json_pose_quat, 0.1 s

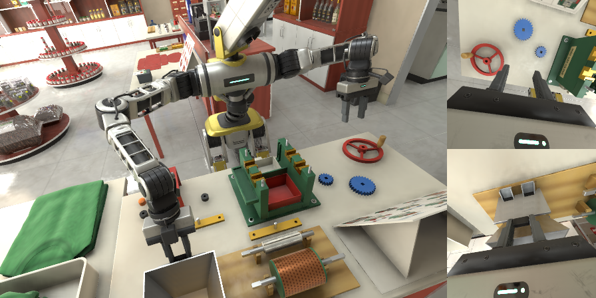R 604 -303 124, 35 1 -94, -4 100 0, 32. L 344 327 233, 20 1 -98, 4 -100 0, 50. Base. Camera 885 -193 661, -77 10 -63, 21 97 -11
{"right": {"position": [0.604, -0.303, 0.124], "rotation": [0.177, -0.022, 0.984, 0.003], "gripper": 0.032}, "left": {"position": [0.344, 0.327, 0.233], "rotation": [0.002, -0.995, -0.020, -0.103], "gripper": 0.050}, "base": [0.000, 0.000, 0.000]}

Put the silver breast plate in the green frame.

{"right": {"position": [0.604, -0.303, 0.126], "gripper": 0.021}, "left": {"rotation": [0.002, -0.995, -0.020, -0.102]}}
